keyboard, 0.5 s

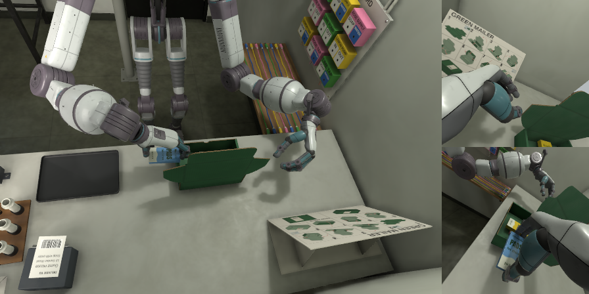R -60 874 467, 0 100 0, 99 0 13, 103, tips 22 -3 154, 30 120 155, 6 121 155. L 352 816 445, -78 47 -41, -46 1 89, 24, tips 21 -36 153, 30 -80 154, 6 -80 154. Base. Camera 1005, 14 86 50, 99 -16 0

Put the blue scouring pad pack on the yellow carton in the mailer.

R> d113 f3 w5 q2 x15
